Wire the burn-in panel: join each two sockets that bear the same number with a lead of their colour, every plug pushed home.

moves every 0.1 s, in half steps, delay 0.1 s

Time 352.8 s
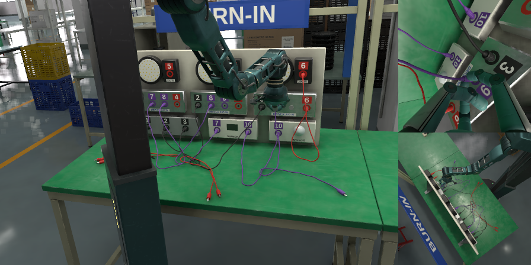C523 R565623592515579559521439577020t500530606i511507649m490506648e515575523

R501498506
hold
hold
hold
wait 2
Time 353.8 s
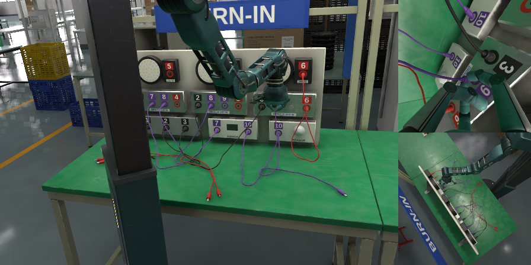C523 R565623593516580558523440577020t500530606i511507649m490506648e516575524

R501500508500502500500
R504498511
R503498512
R504500514
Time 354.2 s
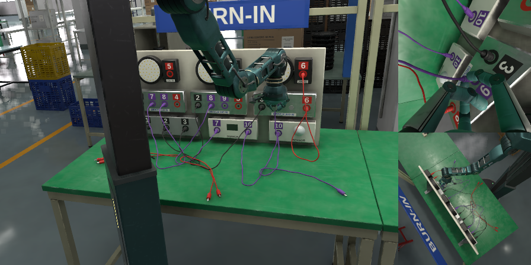C523 R565623593517581557524441577020t500530606i511507649m490506648e516574525

hold
hold
R501498506
R500498503
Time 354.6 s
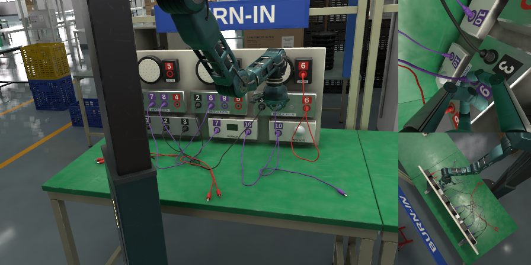C523 R565623594517581557524441577020t500530606i511507649m490506648e516574525

hold
hold
hold
Ri505503498m495503498
Ri511506498m489506498
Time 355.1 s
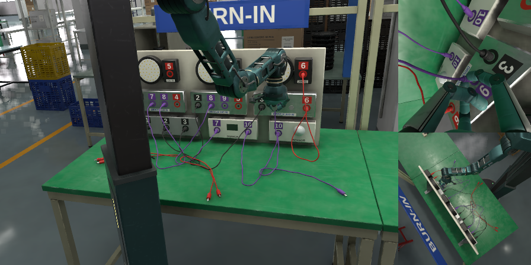C523 R565623594517580557524441577020t500530606i511507649m490506648e516574525

Ri511506498m489506498
R498500499i513508500m487507500
Ri506504504m493504504
Ri501501505m498501505
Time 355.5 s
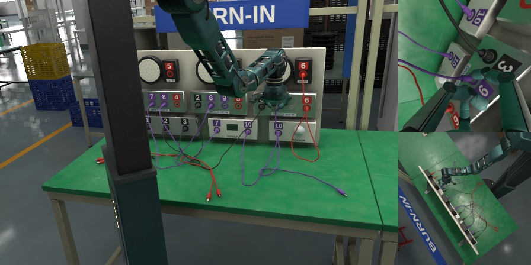C523 R565623594517580557524440577039t500530606i524514647m477513646e516574525

Ri497498505m502499505
hold
hold
Rm501499501
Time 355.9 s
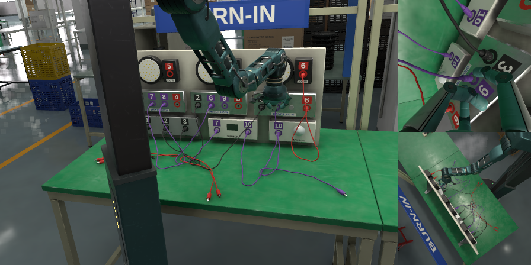C523 R565623594517580557524440577038t500530606i523513652m477513652e516574525

hold
hold
R499504492506500499500
R497506482510500498500
R493508477512500497500
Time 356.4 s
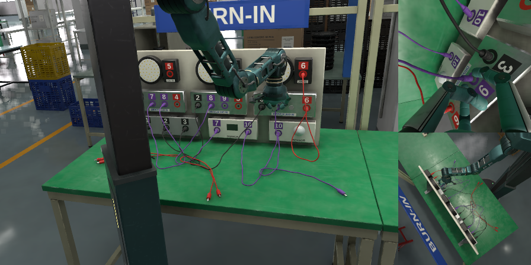C523 R565623593517579558523439576038t500530606i522513652m478513652e516575524

R493506477514500496500
R495508478514500496500
R495506481511500496500
R497504488507500498500
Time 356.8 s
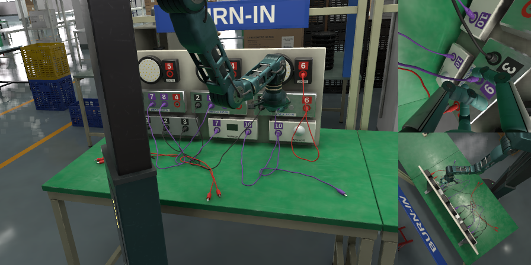C523 R563625589519573566522432570038t500530606i522513652m478513652e511580516

hold
hold
hold
Ri487492499m514492498
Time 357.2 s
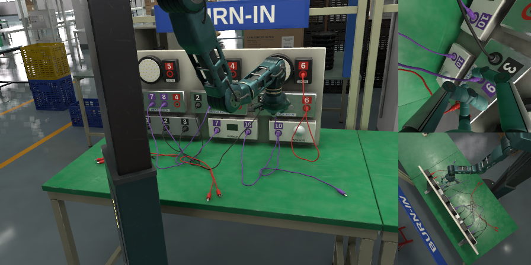C523 R563625587520571568521429568038t500530606i522513652m478513652e509582514

Ri479488490m521488490
Ri478488488m521488488
Ri481489487m519489488
Rm515491490
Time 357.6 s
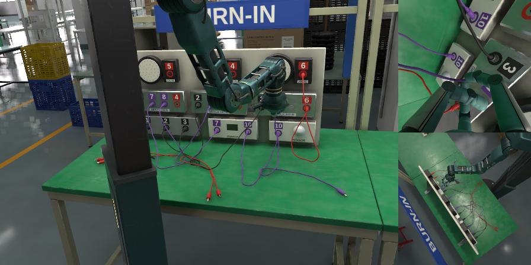C523 R563625588520571568521429568015t500530606i507504647m493504647e509581514

hold
Ri481489484
Ri481489486m514492490
Ri484491489
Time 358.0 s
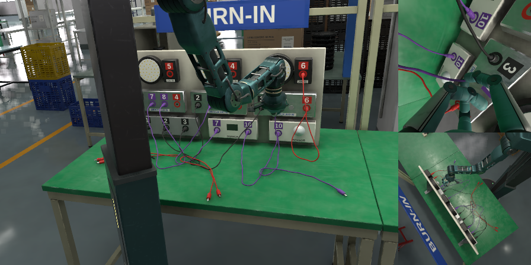C523 R563625588520571568521429568014t500530606i507504647m494504647e509581514

Ri485492490
Ri484491488
Ri483490487
Ri485491489
R500498500i486492490
R499496504
R501494511i481489484
R504496521i480489483
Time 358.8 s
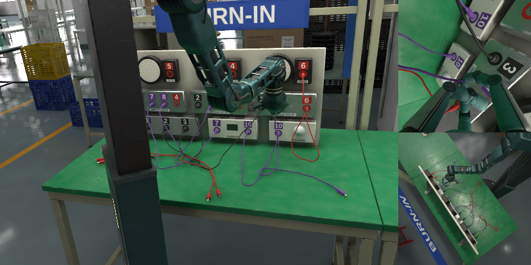C523 R563625588520571568521430568014t500530606i507504647m494504647e510581514

R509498527m517490488
R511498532m519489485
R512498536
R514498540m519489485
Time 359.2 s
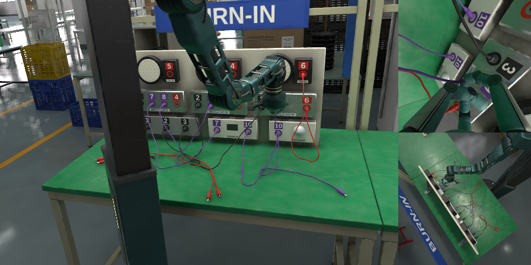C523 R563625589519572567522430568013t500530606i506504646m494503646e511580516

hold
R509496533
hold
R509496530
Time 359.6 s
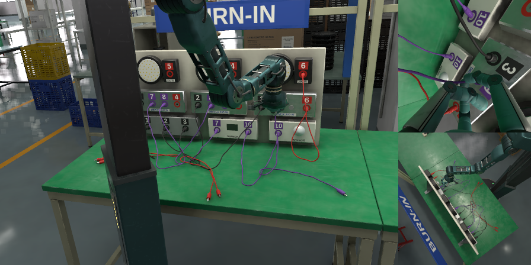C523 R564625590519572567522431569013t500530606i506503645m494503645e512579518

R507496521
R504496508
R500496500
R498496493
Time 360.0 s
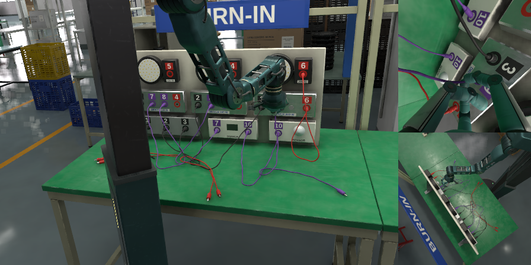C523 R564625590519571567521430568013t500530606i506503645m494503645e511580516

R498496493
R497498495
R497498495
hold
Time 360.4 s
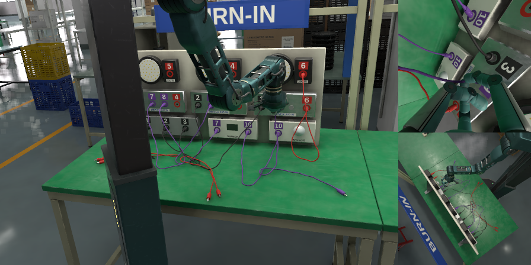C523 R563624590520571568521429568013t500530606i506504646m494503646e510581515

Ri501500504m499501504
Ri516509507m484509507
Ri520512507
Ri518510504
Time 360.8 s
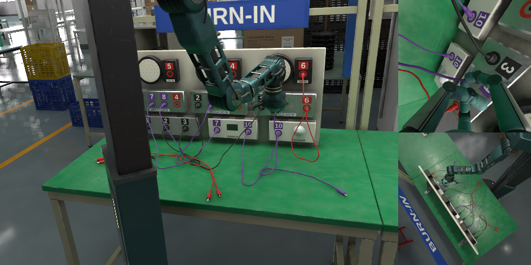C523 R563624589520571568521430568024t500530606i514508651m487508651e510581515

Ri507504501
Ri500500499
Ri497498499
hold
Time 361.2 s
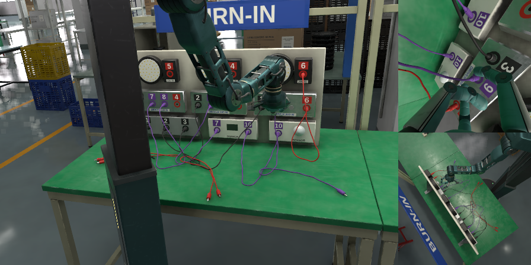C523 R563624589520571568521429568039t500530606i524514653m479512653e510581515

Ri498499500
hold
hold
R495482483504500498500
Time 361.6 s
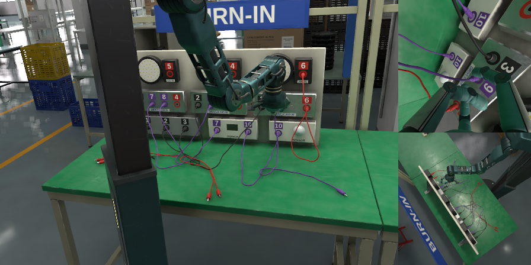C523 R563624589520571568521429568037t500530606i522513653m478512653e510581515

R488462460507500498500
R480458433510500498500
R476464412512504497500
R484478398510518498500
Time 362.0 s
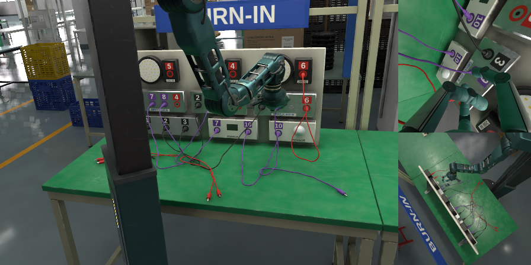C523 R561618581521568571520426565037t500530606i522513653m478512653e506584509

R497492395506534499500
R507500395502548501500
R514504399499558502500
R519506400499562502500
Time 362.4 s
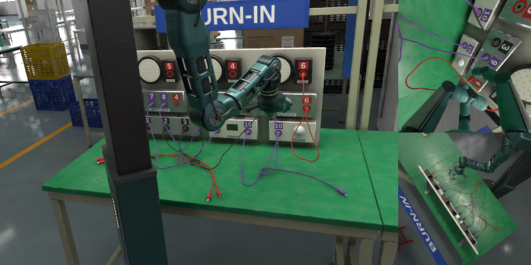C523 R561615556540564565536423553037t500530606i522513653m478512653e491589493

R520506401499562502500
R522504402500562503500
R523504404500562503500
R525506402499564504500
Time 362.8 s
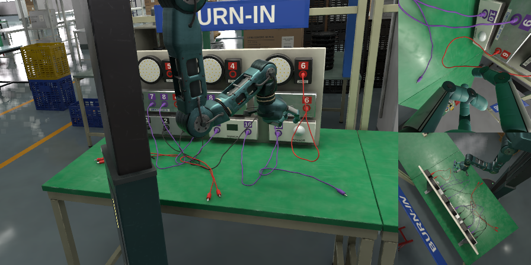C523 R566616534564565541557424532037t500530606i522513653m478512653e484589488

R526506403499564504500
R525504405500562503500
R526504403499562502500
R528506404500564503500
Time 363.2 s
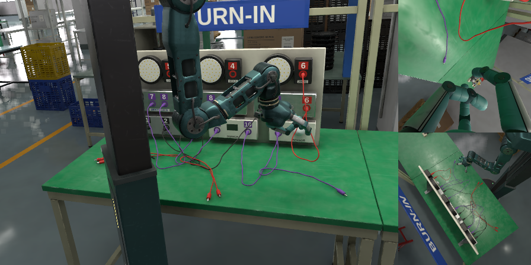C523 R571617513574567509567426502037t500530606i522513653m478512653e483589488

R529506406502564501500
R531504404502562501500
R531504407502562501500
R536500424502562501500
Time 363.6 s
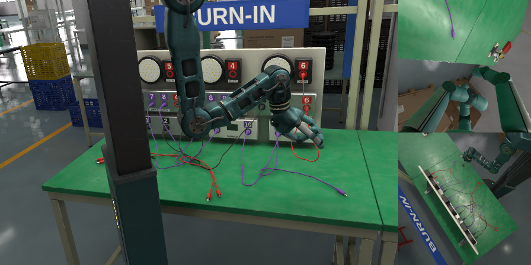C523 R578618491569568476562427471037t500530606i522513653m478512653e489589489

R541496448500562503500
R548490488500564503500
R556484527499562504500
R561480562499558504500
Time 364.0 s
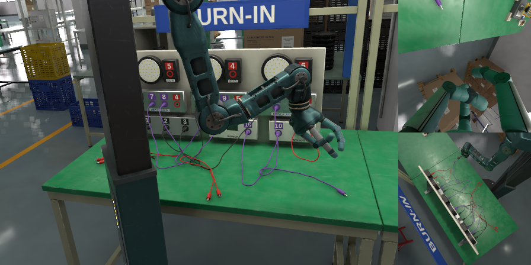C523 R585618482553569451546428448037t500530606i522513653m478512653e501588491

R559476583499554504500
R554476587499548504500
R547476579500542503500
R540482562502534504500
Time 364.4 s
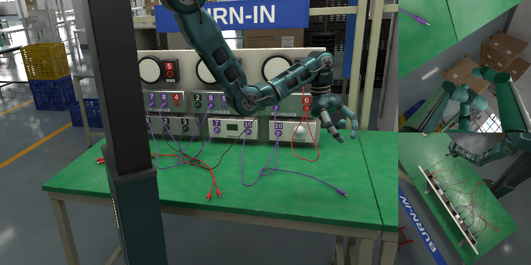C523 R597613497527570434525428435037t500530606i522513653m478512653e525578502

R529486547503526503500
R516492525502516501500
R505498509
hold
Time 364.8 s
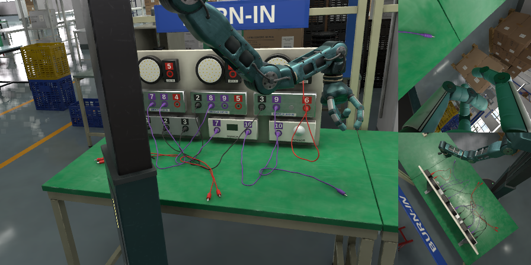C523 R603610507512570430512429431037t500530606i522513653m478512653e538567510

hold
R498502499
R498508499e498508499
R500518500e498520499
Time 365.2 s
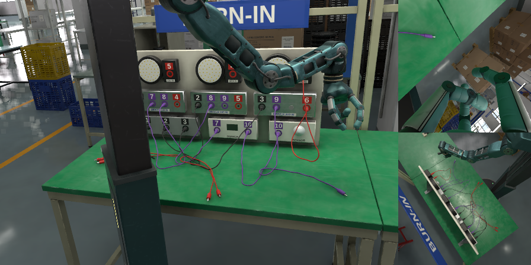C523 R603610507512571430512429430037t500530606i522513653m478512653e538567510

R500532500e500534500
R500544500e500542500
R500552500e498544499
R500552500e498544499
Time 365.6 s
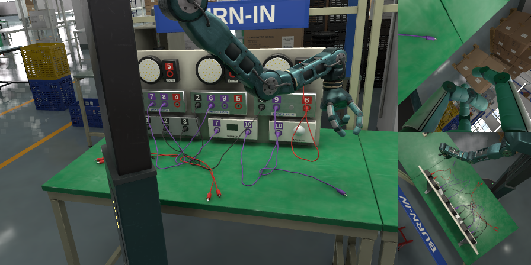C523 R603617507512571430513429430037t500530606i522513653m478512653e537573510

R500548500e498544499
R500544500e500544500
R500542500e500544500
R500542500e500544500
